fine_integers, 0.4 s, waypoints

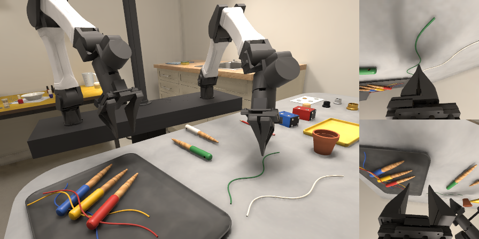R 361 -160 97, 52 13 -84, -26 97 0, 47. L 565 146 41, 40 -42 -82, 81 58 10, 0. Camera 899 -231 312, -86 38 -34, 43 90 -6
36117,-16018,9740,-3360,25579,923,4658,56460,14579,4077,11951,22515,-2532,0

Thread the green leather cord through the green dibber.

36072,-15828,9704,-3420,25583,941,4658,56376,14542,4273,12005,22516,-2587,1500
